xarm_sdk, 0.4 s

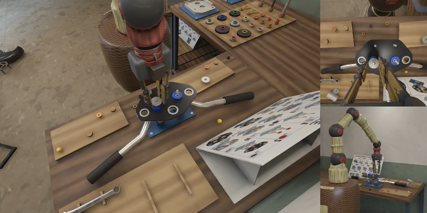R 497 -95 1006, -1 0 -100, -6 100 0, 34. Camera 807 -197 1422, -54 20 -82, 43 90 -7
arm.set_servo_cartesian([496.7, -95.0, 1006.0, 180.0, -0.3, -176.3])
arm.set_gripper_position(216)

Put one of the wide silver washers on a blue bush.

arm.set_servo_cartesian([496.4, -95.6, 995.5, 180.0, -0.3, -176.3])
arm.set_gripper_position(0)
